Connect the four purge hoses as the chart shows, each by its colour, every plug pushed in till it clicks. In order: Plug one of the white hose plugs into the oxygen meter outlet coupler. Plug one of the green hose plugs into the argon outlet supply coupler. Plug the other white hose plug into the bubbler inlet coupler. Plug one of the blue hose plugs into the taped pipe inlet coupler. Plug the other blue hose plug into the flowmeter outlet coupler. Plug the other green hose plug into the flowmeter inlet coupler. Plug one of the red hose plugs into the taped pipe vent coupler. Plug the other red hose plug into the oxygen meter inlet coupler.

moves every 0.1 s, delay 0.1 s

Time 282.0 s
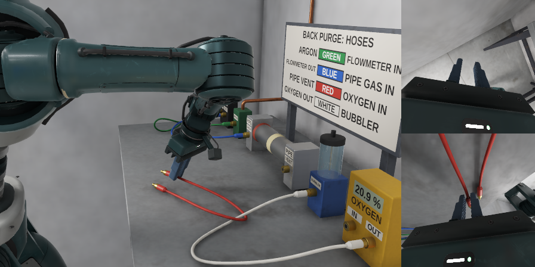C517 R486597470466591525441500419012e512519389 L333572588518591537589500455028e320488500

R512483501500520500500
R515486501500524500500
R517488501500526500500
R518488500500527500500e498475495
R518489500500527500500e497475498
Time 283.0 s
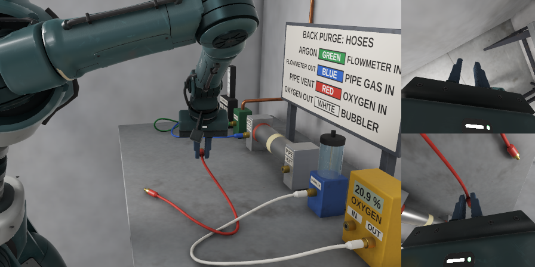C517 R504584471498591542400500497012e511498383 L333572588518591537589500455028e320488500

R522500498499527499500e497492507
R522500498500527499500e501504502
R523500498500528500500
R523500497500528500500
R522500497500527500500
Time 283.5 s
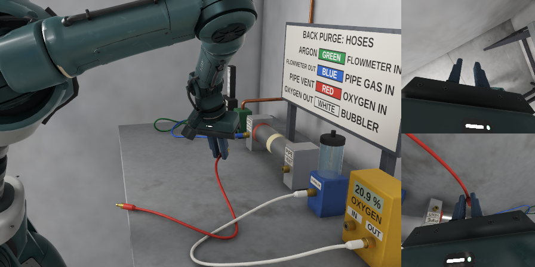C517 R516584470519591537411500546012e510496385 L333572588518591537589500455028e320487500

R521500497500527499500
R521500497500527500500
R521500497500527500500e497499514
R520501497500526500500
R520502497500525500500
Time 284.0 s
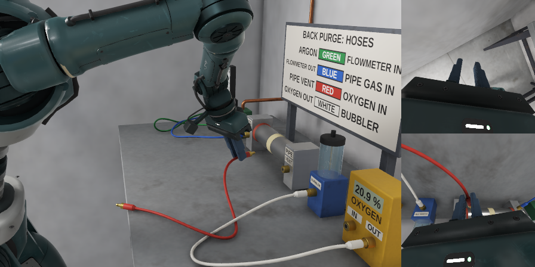C517 R527584468534591523444500583012e509497390 L333572588518591537589500455028e320488500

R520507498500521500500
R519513500500516500500
R518518502499510500500
R517520503500506499500
R514517503500504499500
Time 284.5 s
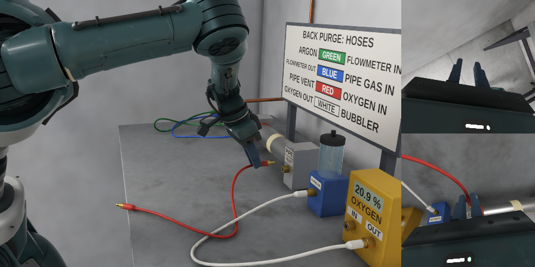C517 R537590468539591511472500596012e509502397 L333572588518591537589500455028e320488500

R510511502
R505505501500501500500
R502502501
hold
R500500500
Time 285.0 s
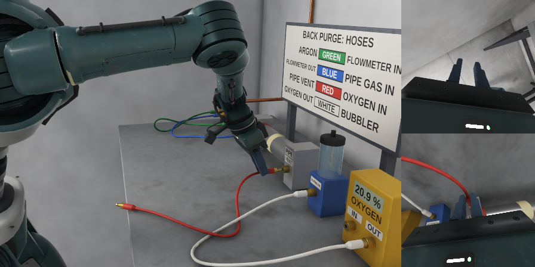C517 R541595469540591510475500597012e509507400 L332572588518591537589500455028e320488500

hold
hold
R500500501500499501500
R501500502
R503500503500499501500
R505500503
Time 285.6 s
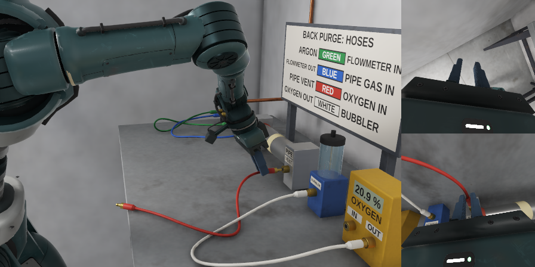C517 R541595470539591510474500597012e509508400 L333572588518591537589500455028e320488500

R507500502
R508500502
R509499502
R511499503501500499500
R513500503
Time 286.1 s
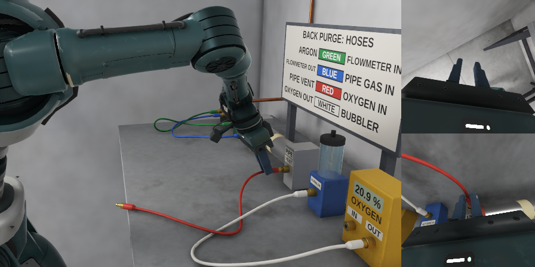C517 R544595471538592510473500596012e508509401 L332572588519591537589500455028e320488500

R515499504
R517498504
R518498504
hold
R514498503
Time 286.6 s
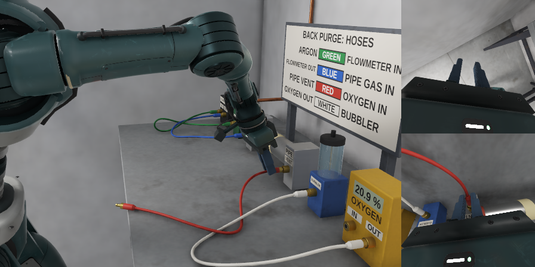C517 R546595471536593510474500596013e508511402 L332572587519591537589500455028e320488500

hold
R512498503
R505499501
R501499500
R496499499
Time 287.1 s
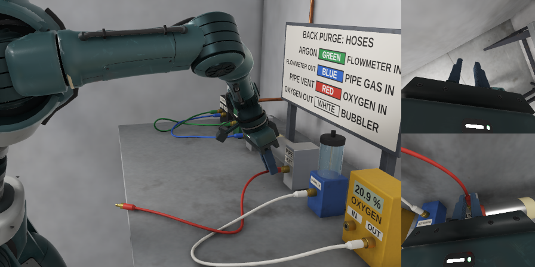C517 R547595472538592511474500596012e508511402 L332572588519591537589500455028e320488500

R493499498e500493499
R492499498e499492502
R492499499e500498501
hold
hold
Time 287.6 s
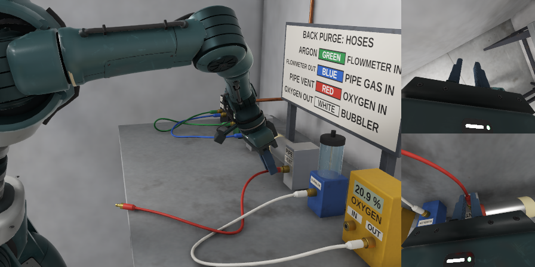C517 R547595471540591511474499596012e508509401 L333572588518591537589500455028e321488500

R498500500
R501500501499500501516
hold
R501500501500500501500
hold
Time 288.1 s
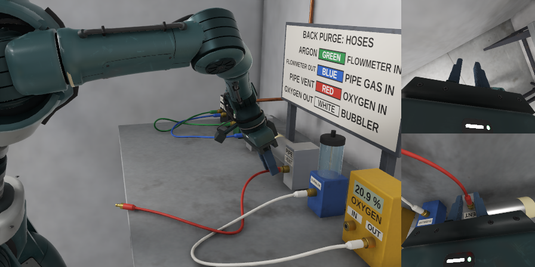C517 R547595472539591511473500596028e508510402 L332572588518591537589500455028e320488500

hold
R498496499
R496491499
R492483498500498500500
R487479496500496500500
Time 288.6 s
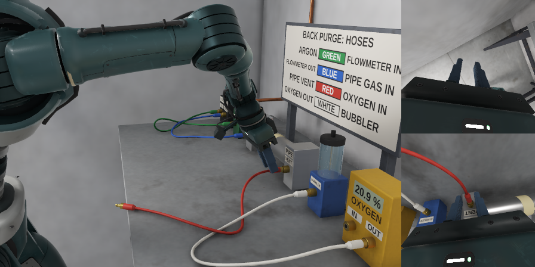C517 R546592471539591511473500596028e508509401 L333572588518591537589500455028e320488500

R482481494500489500500
R477487492500481500500
R472494491500473500500e503486473
R468499490500468500500e502488473
R466502489499466501500
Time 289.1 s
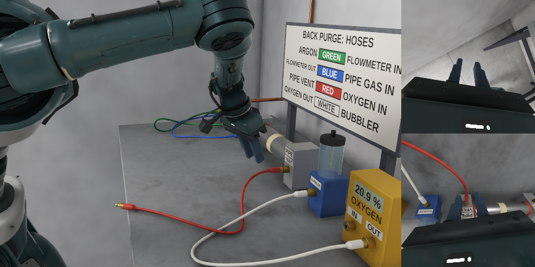C517 R534585467534591524443500582028e510500390 L333572588518591537589500455028e320488500

R466502488499465501500
R466502488500465501500
R465501488500465501500
R465501488500465501500e500501478
R465502488500465500500e500502481
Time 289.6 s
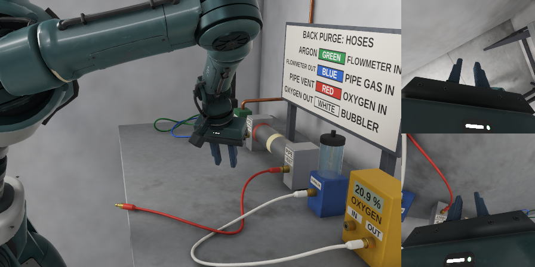C517 R515585461512591539405500531028e511498376 L333572588518591537589500455028e320488500

R466502487500465500500e500505482
R465502486500465501500e500507484
R465501486500464501500
R464501485500464501500
R465502485500465501500
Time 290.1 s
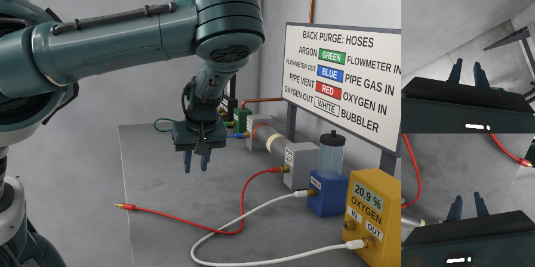C517 R497586453486591538406500466028e511501367 L333572588519591537589500455028e320488500

R466502484500465500500
R466501484500464500500
R467501484500465501500e502506503
R468504485500467501500e502505509
R471507487500470500500
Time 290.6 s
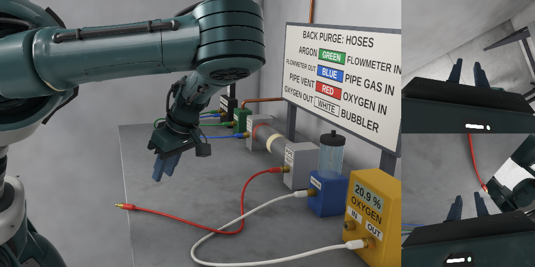C517 R479587444466591523445500416028e512506365 L333572588518591537589500455028e320487500

R476513492500477500500
R482517497500484500500
R488518499500491501500
R493514500500495500500
R497508500
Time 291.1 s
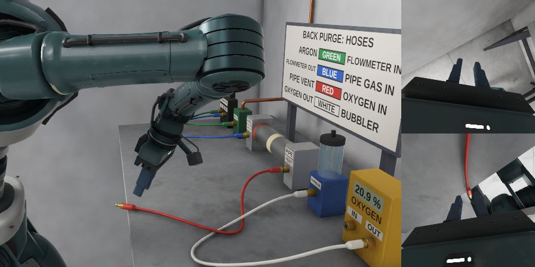C517 R468595441460591510475500403028e513512372 L333572588518591537589500455028e320488500

hold
R500501501
hold
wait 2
R496503501
R491507502500501501500
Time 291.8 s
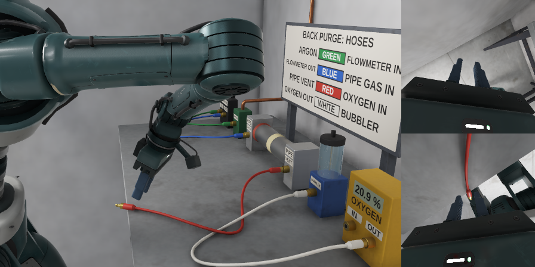C517 R468596441460591510476500403028e513513373 L333572588518591537589500455028e320488500

R486512504500502502500
R485515504
R488515503
R493514502500501500500
R497511501
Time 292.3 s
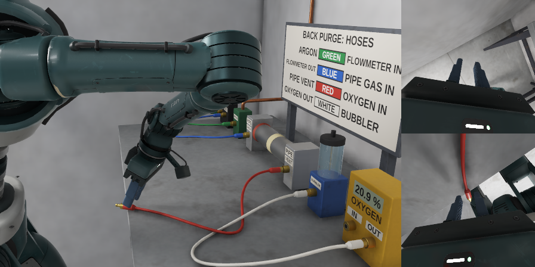C517 R462602443459591511474500403028e513517378 L333572588518591537589500455028e320488500

R499507500
R499504500
hold
R500500500
R500500500500500500472
